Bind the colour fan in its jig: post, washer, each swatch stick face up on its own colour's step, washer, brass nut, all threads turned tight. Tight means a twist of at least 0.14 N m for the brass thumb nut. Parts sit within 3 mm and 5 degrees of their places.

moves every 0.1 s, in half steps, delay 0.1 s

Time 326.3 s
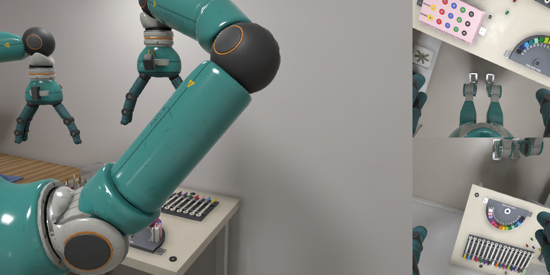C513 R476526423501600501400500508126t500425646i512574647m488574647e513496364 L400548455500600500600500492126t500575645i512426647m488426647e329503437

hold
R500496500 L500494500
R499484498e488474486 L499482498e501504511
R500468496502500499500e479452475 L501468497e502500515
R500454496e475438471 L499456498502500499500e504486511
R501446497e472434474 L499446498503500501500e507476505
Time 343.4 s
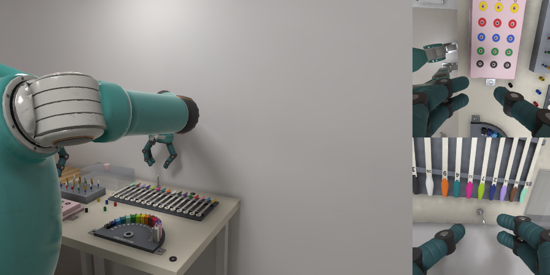C513 R458587536486597520405482524037t500472645i512526646m488526646e483530451 L389580474500600500543500590029t500524646i512478647m488478647e319501492

R497512507
hold
hold
hold
B503500500
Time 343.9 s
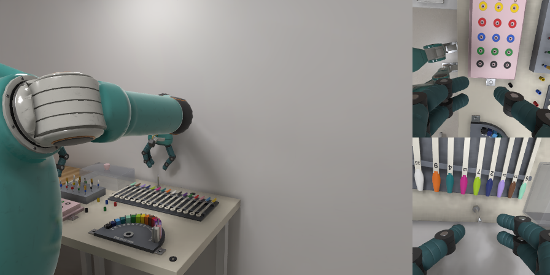C513 R457589538486597521405481523037t500472645i512526646m488526646e481531453 L389580474500600500543500590029t500524646i512478647m488478647e319501492

B510500500
B516500500
B514500500
hold
hold
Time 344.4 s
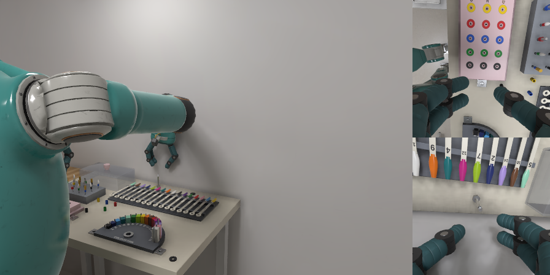C513 R459590544486597521405481523037t500472645i512526646m488526646e482531457 L391580481500600500543501590029t500524646i512478647m488478647e321501497

hold
hold
hold
hold
hold
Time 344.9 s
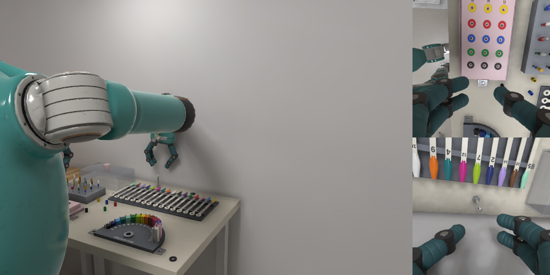C513 R458589543486597521405481523037t500472645i512526646m488526646e482531457 L391580479500600500543500590029t500524646i512478647m488478647e321501497

hold
hold
hold
R497514502t500504500i500496500m500496500
R492528503
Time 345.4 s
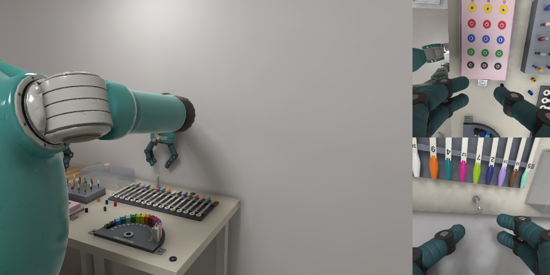C513 R458589543486597521405481523037t500472645i512526646m488526646e482531457 L391580479500600500543500590029t500524646i512478647m488478647e321501497

R492536503t500504500i500496500m500496500
R494534502t500504500i500496500m500496500
R498532501t500504500i500496500m500496500
R497528499t500504500i500496500m500496500
R499522498t500503499
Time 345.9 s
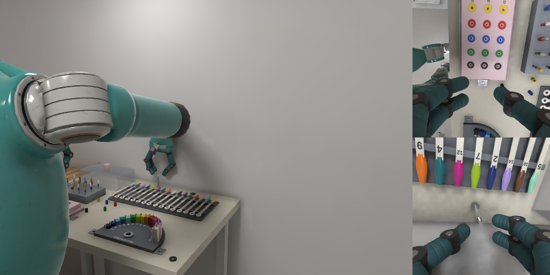C513 R457598544486597521405481523024t500479645i512520646m488520646e479535458 L391580479500600500543500590029t500524646i512478647m488478647e321501497

R500518500t500512496i500491497m500491497
Rt500503499i500498499m500498499
R500504500t500509497i500493498m500493498
Rt500495503i500503502m500503502
hold
hold
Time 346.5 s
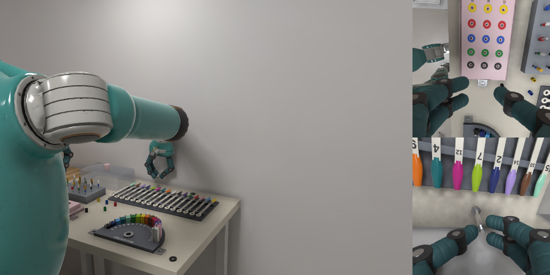C513 R457601544486597521405481523009t500488643i512513645m488513645e478537458 L391580479500600500543500590029t500524646i512478647m488478647e321501497

hold
R502500499t500504500i500496500m500496500
Rt500506500i500495500m500495500
Ri500495500m500495500
Rt500506500i500495500m500495500
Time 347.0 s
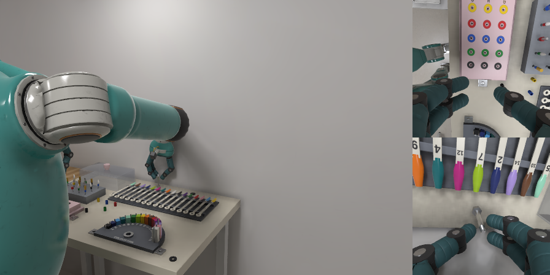C513 R457601544486597521405481523010t500486646i512513647m488513647e478537458 L391580479500600500543500590029t500524646i512478647m488478647e321501497

Rt500506500i500495500m500495500
Rt500506500i500495500m500495500
R500496500i500495500m500495500
R500480500500496500500t500502499i500498499m500499499
R499458496500488500500t500503498i500497498m500499499
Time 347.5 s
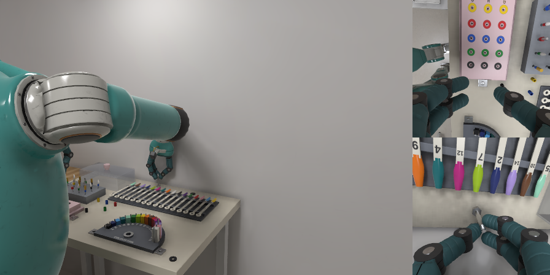C513 R457601544486597521405481523000t500492646i512509647m488507647e478537458 L391580479500600500543500590029t500524646i512478647m488478647e321501497

R497442475500476500500
R497438449498464501500t500505498i500495498m500498499
R495458419498460501500m500498500e580488455
R491484395498460501500e587500440
R489500381498460501500e582508432
